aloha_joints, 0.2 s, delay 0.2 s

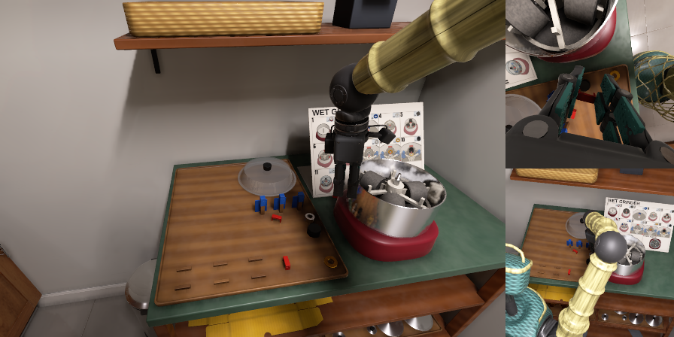R joints 158 12 23 116 -35 -54 144, 629 -143 202, 4 -15 -99, -97 22 -7, 28. Torso joints 558. Base. Head 8 34. Camera 138 12 565, 82 11 -56, 14 -99 0
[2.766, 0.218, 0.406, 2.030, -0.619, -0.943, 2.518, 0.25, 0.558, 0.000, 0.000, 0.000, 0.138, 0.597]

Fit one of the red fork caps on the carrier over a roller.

[2.721, 0.156, 0.261, 1.809, -0.532, -1.036, 2.725, 0.00, 0.559, 0.000, 0.000, 0.000, 0.136, 0.597]
